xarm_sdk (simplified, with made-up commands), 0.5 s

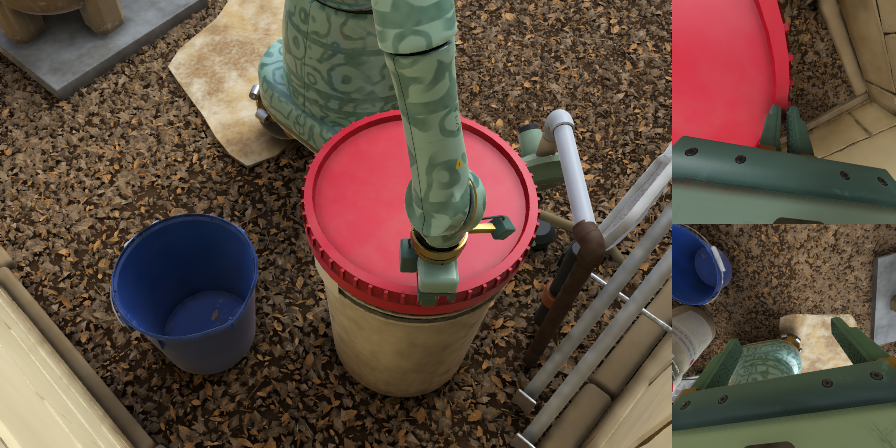R 476 -221 699, 1 -1 -100, 0 -100 1, 110. L 467 584 519, 2 3 -100, 73 69 4, 9. Camera 857 810 1326, -39 -41 -82, -70 71 -2
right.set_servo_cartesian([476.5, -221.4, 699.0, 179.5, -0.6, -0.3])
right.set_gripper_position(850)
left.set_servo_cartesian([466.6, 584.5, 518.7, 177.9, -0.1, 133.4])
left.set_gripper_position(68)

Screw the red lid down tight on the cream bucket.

right.set_servo_cartesian([477.2, -221.7, 698.0, 179.4, -0.6, -0.3])
left.set_servo_cartesian([468.4, 580.5, 511.9, 177.4, -0.3, 129.9])
left.set_gripper_position(346)
